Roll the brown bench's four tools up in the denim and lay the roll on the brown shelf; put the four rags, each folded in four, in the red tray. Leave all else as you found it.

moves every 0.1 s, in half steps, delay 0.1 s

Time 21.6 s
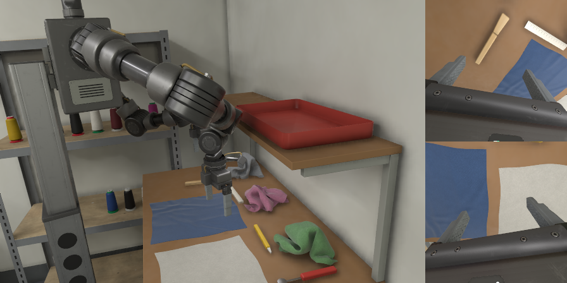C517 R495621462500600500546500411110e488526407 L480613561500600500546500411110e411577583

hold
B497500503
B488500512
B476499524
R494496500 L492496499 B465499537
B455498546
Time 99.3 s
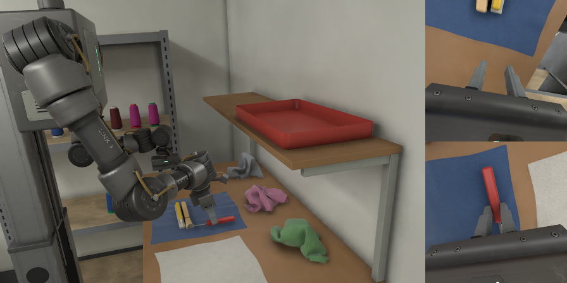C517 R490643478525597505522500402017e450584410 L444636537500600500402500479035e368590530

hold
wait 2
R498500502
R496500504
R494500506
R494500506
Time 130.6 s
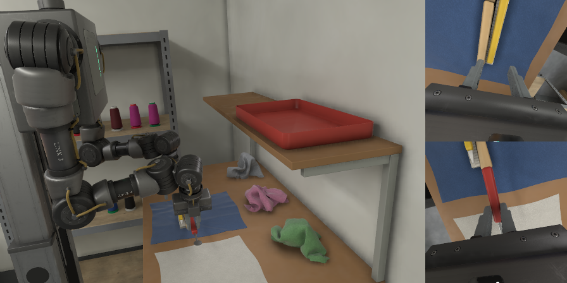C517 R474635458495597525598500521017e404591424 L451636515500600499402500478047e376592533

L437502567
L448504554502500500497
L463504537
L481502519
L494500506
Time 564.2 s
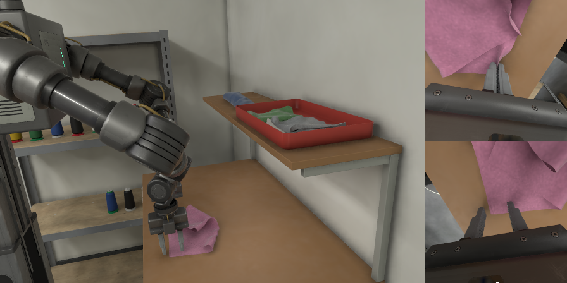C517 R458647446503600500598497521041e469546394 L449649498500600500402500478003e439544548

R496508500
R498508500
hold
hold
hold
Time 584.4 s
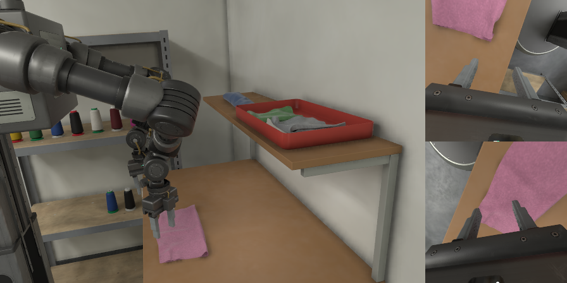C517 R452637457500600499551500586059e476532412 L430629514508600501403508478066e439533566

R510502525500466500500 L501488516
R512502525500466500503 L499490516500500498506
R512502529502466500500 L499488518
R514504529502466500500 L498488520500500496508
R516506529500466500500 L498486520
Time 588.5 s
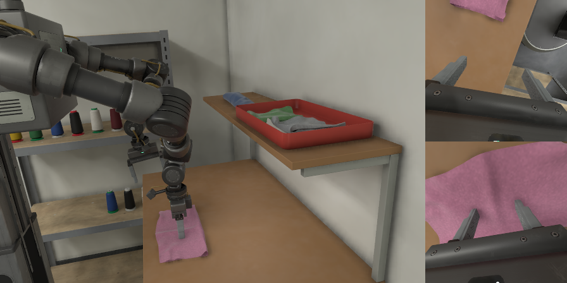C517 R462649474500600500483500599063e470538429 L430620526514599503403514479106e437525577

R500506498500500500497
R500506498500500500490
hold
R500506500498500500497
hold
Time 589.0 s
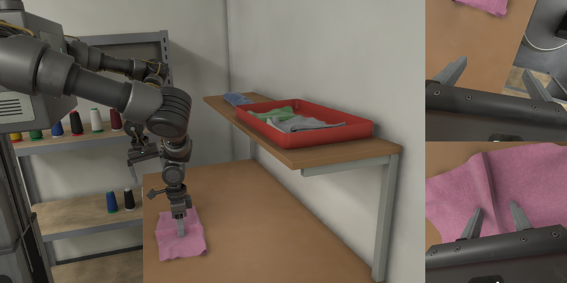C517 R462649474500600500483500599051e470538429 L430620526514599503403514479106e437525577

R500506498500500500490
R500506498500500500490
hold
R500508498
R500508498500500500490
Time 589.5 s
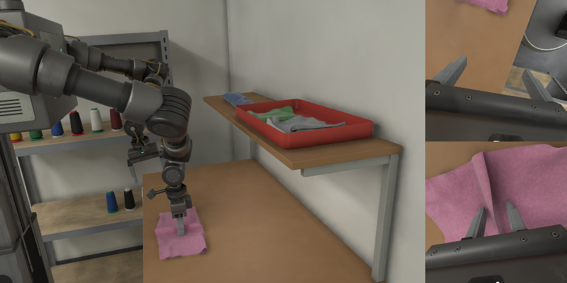C517 R462649474500600500483500599038e470538430 L430620526514599503403514479106e437525577

R500506498500500500490
hold
hold
R500508498498500500490
R500506498
hold
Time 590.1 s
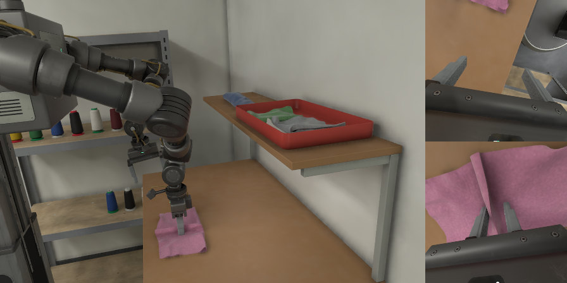C517 R462649474500600500483500599029e470538430 L430620526514599503403514479106e437525577

hold
R500508498500500500490
hold
R500506498
hold
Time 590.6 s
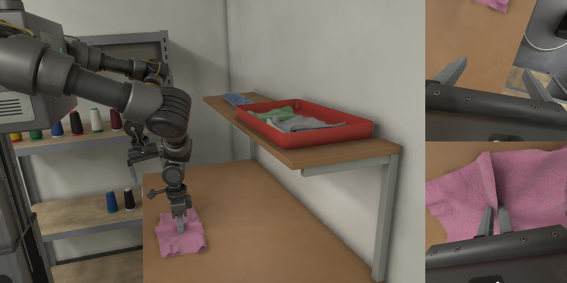C517 R462649474501600500483500599011e470538430 L430620526514599503403514479106e437525577

R500506500500500500495
R500506500500500500495
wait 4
R498508500
hold
R498506500
hold
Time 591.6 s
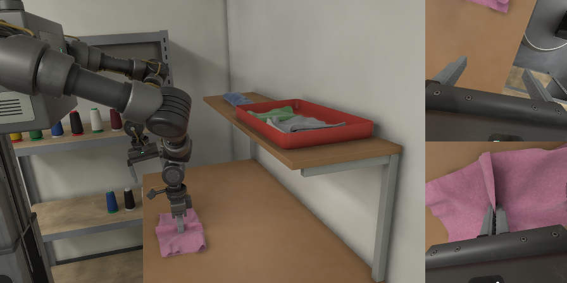C517 R462649474501600500483500598003e470538430 L430620526514599503403514479106e437525577

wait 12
R500508500
hold
R498506500
hold
hold
hold
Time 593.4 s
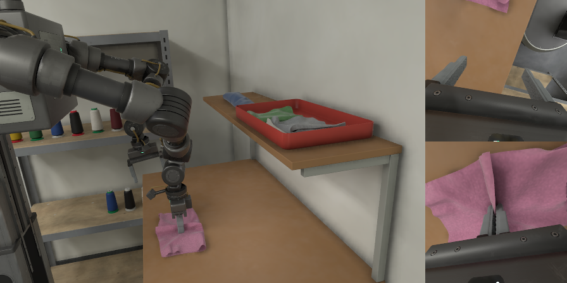C517 R462649474501600500483500598003e470538430 L430620526514599503403514479106e437525577

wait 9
R500508500
hold
R500506500
hold
hold
hold
hold
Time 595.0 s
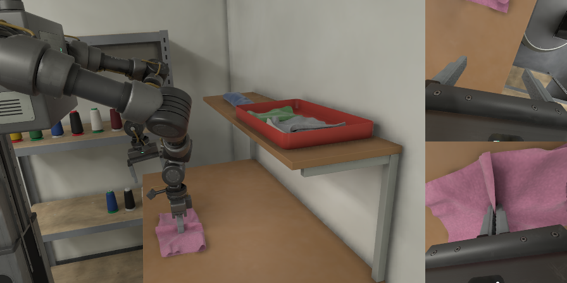C517 R462649474501600500483500598003e470538430 L430620526514599503403514479106e437525577

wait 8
R500508500
hold
R500506500
hold
hold
R500498500
R500494502
R500486502500500502500
R498478500
R500472500
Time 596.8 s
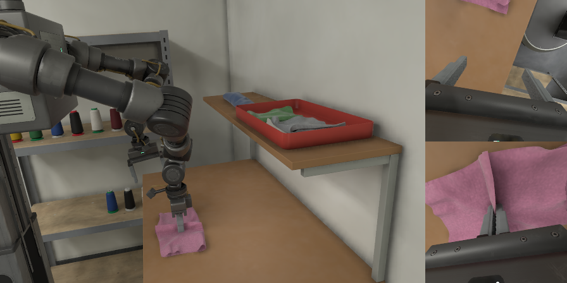C517 R462648474500600500483500598003e471537429 L430620526514599503403514479106e437525577

R500472500
R500474500500500498500
R500474498
R500474500
R500474500500502498500
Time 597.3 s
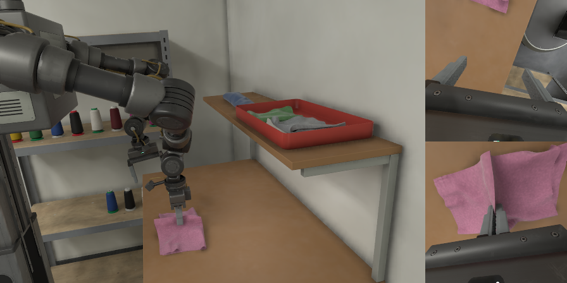C517 R462640474501600500483500598003e473532428 L430620526514599503403514479106e437525577

R500474500
R500474498500500496500
R502474498
R502474498500500496500
R502480498
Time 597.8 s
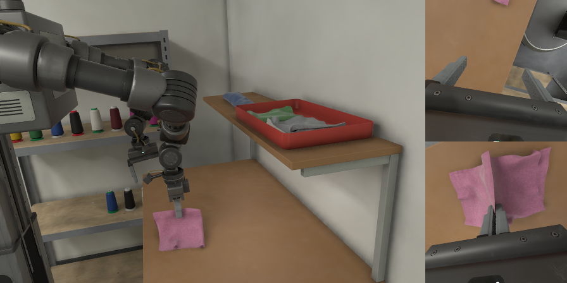C517 R462634474503600500483500599003e475528427 L430620526514599503403514479106e437525577

R500486500502500498500
hold
hold
hold
R500486496500506496500
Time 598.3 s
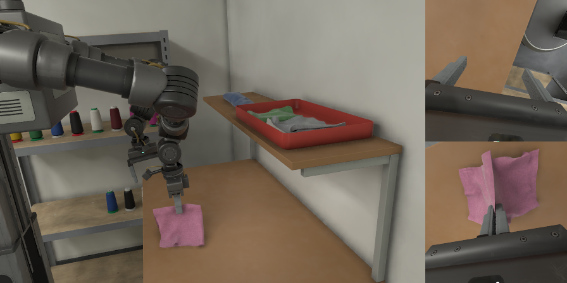C517 R462630474505600501483499599003e476525426 L430620526514599503403514479106e437525577

R503470492500514494500
R507454488503524490500
R507444487505528488500e513464487
R509440485507532488500e513458487
R509442487507532490500
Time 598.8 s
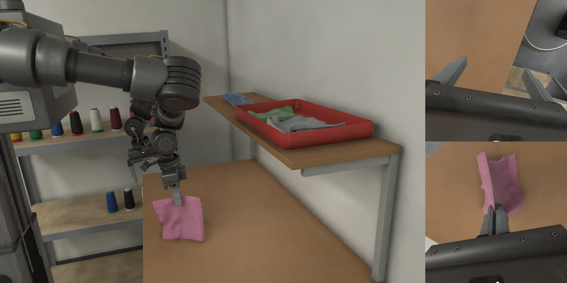C517 R464620471513599503501497600003e478520423 L430620526514599503403514479106e437525577

R511444489507530490500
R511444489507532492500
R511446489507532492500
R511446491506532494500e508448501
R513448491508534497500e506434504
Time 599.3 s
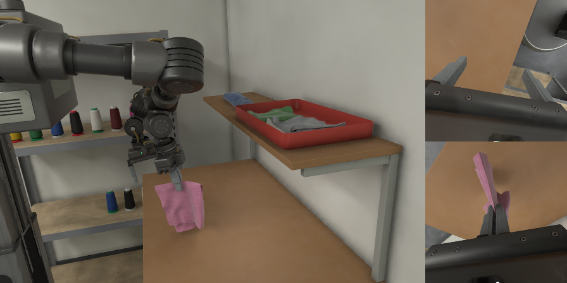C517 R466605468521598505529489595003e481511420 L430620526514599503403514479106e437525577

R515450491508534497500
R517452493508534497500
R519452493508534499500e502450494
R521452494510534499500e500438494
R523450494510534499500e499442490
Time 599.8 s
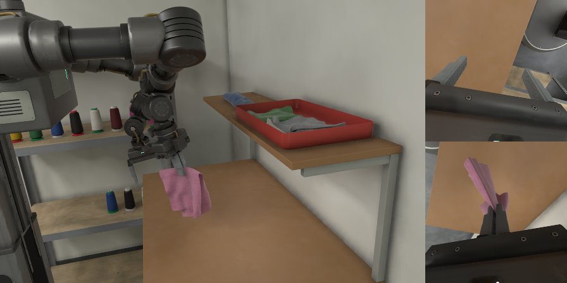C517 R471592466525597505556481581003e482496419 L430620526514599503403514479106e437525577

R523452494508532499500
R520452496508530499500
R522448498510530497500
R522448498510528497500e493446489
R522446500508526495500e488432499
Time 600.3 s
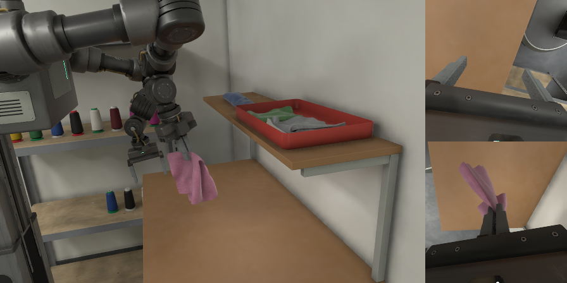C517 R476579465529596506576473560003e482484415 L430620526514599503403514479106e437525577

R520446502508522495500e486438499
R520444502508520495500
R520442500508520495500
R522442500508520495500
R522442500509520493500
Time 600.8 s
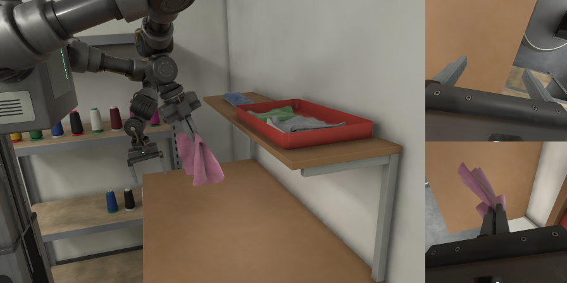C517 R482565465535594507584466541003e479469413 L430620526514599503403514479106e437525577

R524438502509520493500
R522438502509518493500e479442490
R522436504509516491500e470428494
R520436504509512491500e473440492
R516450503507510492500e483464489
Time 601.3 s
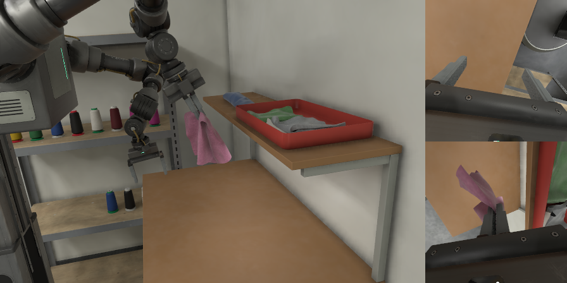C517 R488548466543590509587457524003e473456411 L430620526514599503403514479106e437525577

R514466501504508496500e489478491
R508484501502504498500
R504494500
hold
hold
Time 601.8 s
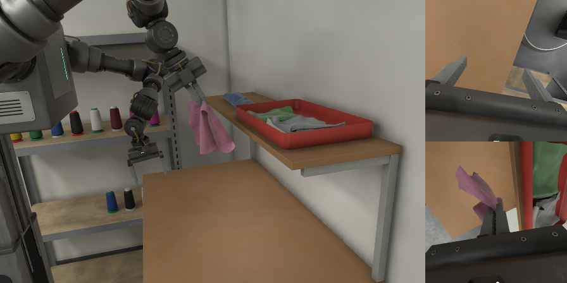C517 R490542466545589510587454519003e471450409 L430620526513599503403514479106e437525577

hold
hold
hold
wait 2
R500482500500500498500
R502460502502500496500
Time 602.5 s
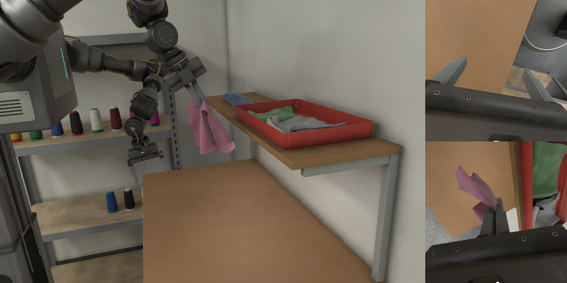C517 R490542466545589510587454519003e471450409 L430620526514599503403514479106e437525577

R506440502502500494500
R510428503500500494500
R516426503500500494500
R520428506502500494500
R524436506502500494500e471460488
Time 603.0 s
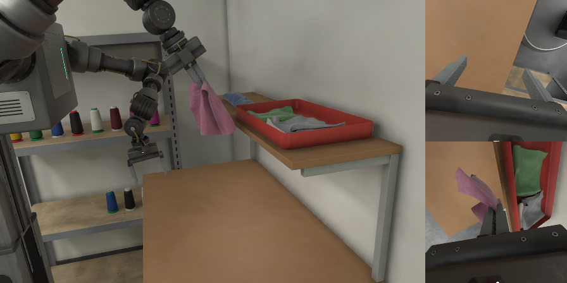C517 R492527467549586511584450519003e465442405 L430620526514599503403514479106e437525577

R526442506502500494500e462452495
R528450506500500494500e468462498
R528456506500500494500
R532466506500500494500
R536474507502500494500
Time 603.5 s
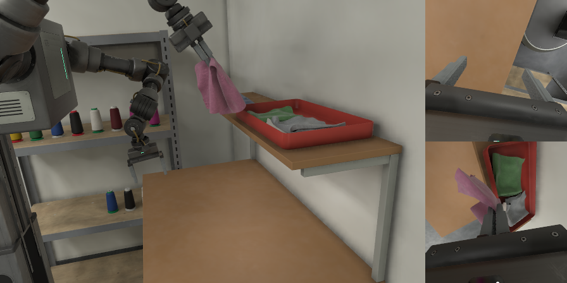C517 R499513468553584512582445518003e458433404 L430620526514599503403514479106e437525577

R542482507502500494500
R547484510
R555484512500500496500
R559486515500500494500
R565488515
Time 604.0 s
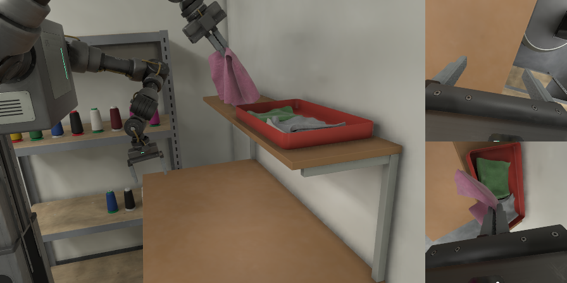C517 R511508471557582513580442517003e460434405 L430620526514599503403514479106e437525577

R567488515502500496500
R569490513502500496500
R567494511500500494500
R565496513
R561498515500500496500
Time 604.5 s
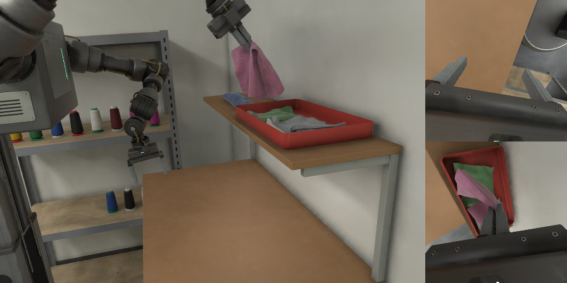C517 R526505474559580513578440517003e463439410 L430620526514599503403514479106e437525577

R559502515502500496500
R559506513502500496500
R559508511
R557512510500500496500
R557518510
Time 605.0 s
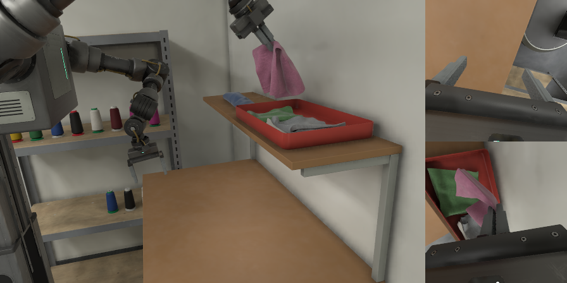C517 R544506478561578514576438517003e467446418 L430620526514599503403514479106e437525577

R557520510
R557524512500500498500
R555524512500500496500
R543522509
R530516504
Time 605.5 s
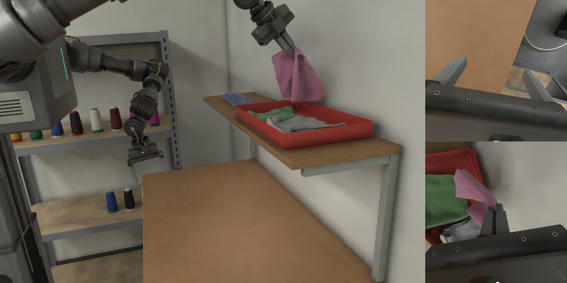C517 R559512481562577514575436517003e471457429 L430620526514599503403514479106e437525577

R516508501
hold
hold
hold
hold
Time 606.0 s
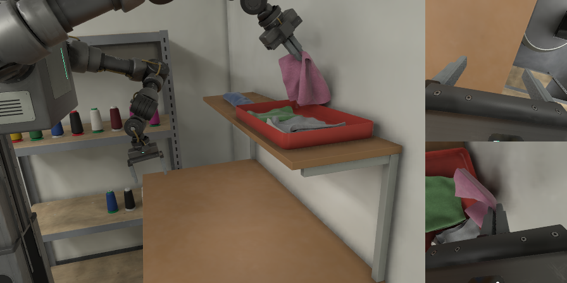C517 R564514481563576514575436517003e471461433 L430620526514599503403514479106e437525577

hold
hold
hold
hold
hold
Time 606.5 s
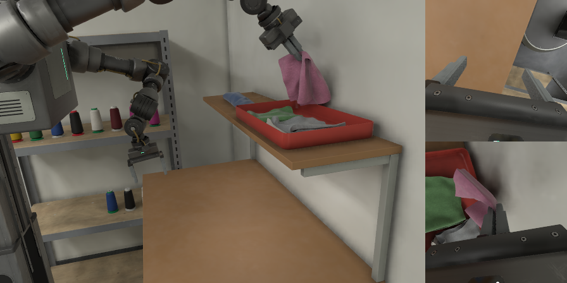C517 R564514481563576514575435517003e471461433 L430620526514599503403514479106e437525577

hold
hold
hold
hold
Re506510498
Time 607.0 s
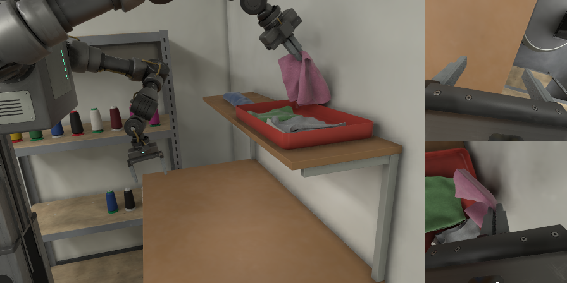C517 R564514481563576514575435517003e471461433 L430620526514599503403514479106e437525577

Re510522497
R500500500e510526499
Re508526499
Re508526501
Re508526501
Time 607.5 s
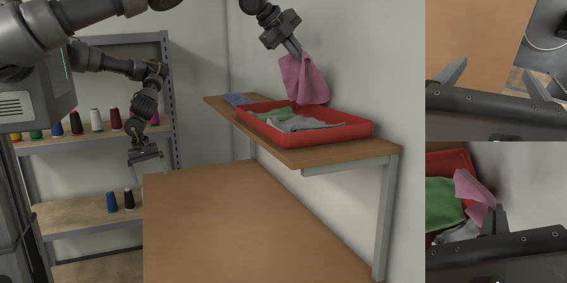C517 R563514482563576514574435517003e473466432 L430620526514599503403514479106e437525577

Re506524500
Re506522500
Re506522500
hold
Re504520496
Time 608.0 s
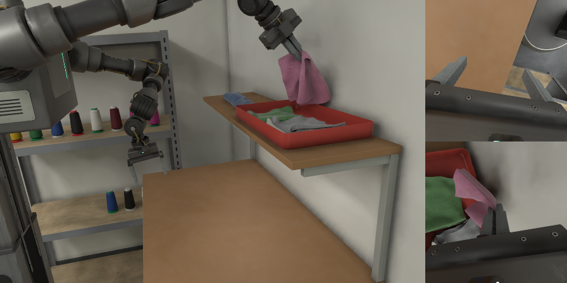C517 R563514481563576514575436517003e475472432 L430620526514599503403514479106e437525577

Re508526497
Re507526492
Re507524492
Re509528493
Re509530493
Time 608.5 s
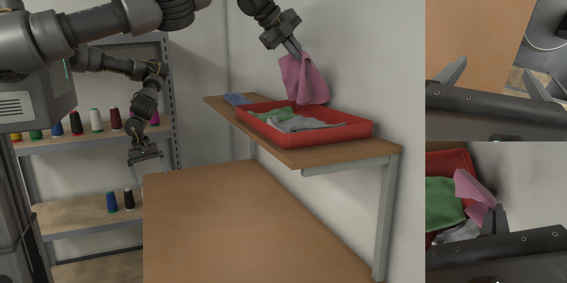C517 R563514481563577514575436517003e477477432 L430620526514599503403514479106e437525577

Re507534492
Re506536494
Re504536496
Re506540500
Re504546502
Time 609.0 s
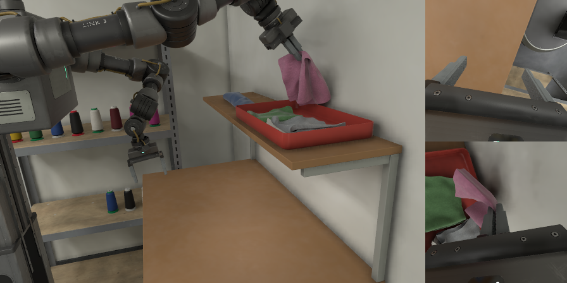C517 R563514481563577514575436517003e479485430 L430620526514599503403514479106e437525577

Re502546504
Re501550508
Re497550510
R500502500500500504500e499528512
R500506500499502510500e495492512
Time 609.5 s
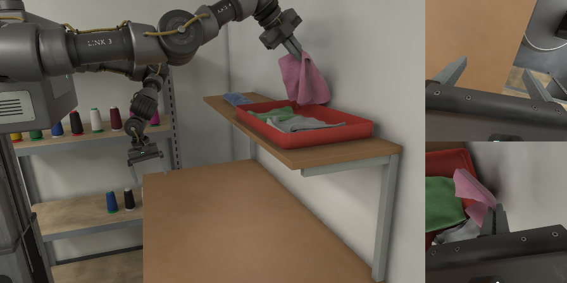C517 R563514481563577514575436517003e479497432 L430620526514599503403514479106e437525577

R498512500497502518500
R496516500494500524500
R494516502494500526500
R494520500494500526500e484440527
R494520498494500520500
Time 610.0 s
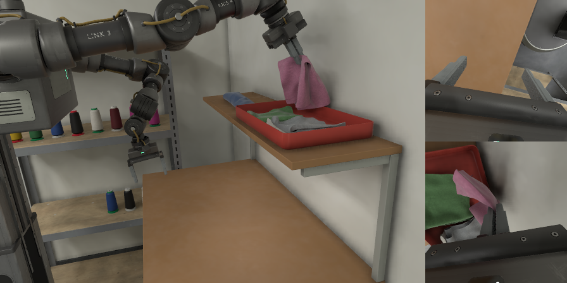C517 R563517481549587511585450518003e477486436 L430620526514599503403514479106e437525577

R494516498497500514500
R498510498499500508500
hold
hold
hold
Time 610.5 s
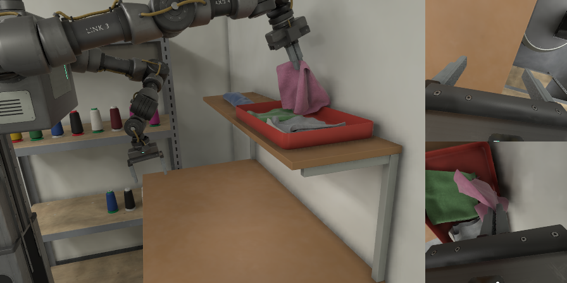C517 R562521481538592509590461520003e475481440 L430620526514599503403514479106e437525577

hold
hold
hold
hold
hold
